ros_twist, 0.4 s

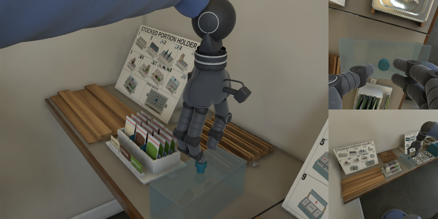R 698 -405 158, -1 2 -100, -97 -24 0, 31, tips 0 -27 177, 15 26 178, -15 26 178. Base. Camera 343 -853 518, 45 78 -44, 86 -50 -1

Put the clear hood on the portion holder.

twist: {linear: {x: 0.001, y: 0.007, z: -0.052}, angular: {x: -0.01, y: 0.01, z: -0.02}}
gripper: {position: 0.031}
thumb: {thumb_x: 0.000, thumb_y: 0.000, thumb_z: 0.000}
index: {index_x: 0.000, index_y: 0.000, index_z: 0.000}
middle: {middle_x: 0.000, middle_y: 0.000, middle_z: 0.000}
cmd_vel: {linear: {x: 0.000, y: 0.000}, angular: {z: 0.000}}
